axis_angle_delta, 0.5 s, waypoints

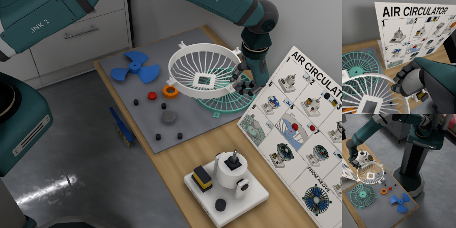R 505 -415 204, 8 60 -80, -10 -79 -60, 7, tips 15 35 124, 21 56 125, 4 58 125. Base. Camera -249 -594 926, 59 30 -75, 45 -89 -1

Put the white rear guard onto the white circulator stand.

position: -7.1 -8.1 4.0; rotation: 0.03 0.01 1.00 19.9; gripper: 0.0; thumb: 0.0 0.5 -0.2; index: 0.0 -0.3 -0.1; middle: 0.0 -0.2 -0.1
base: 0.0 0.0 0.0
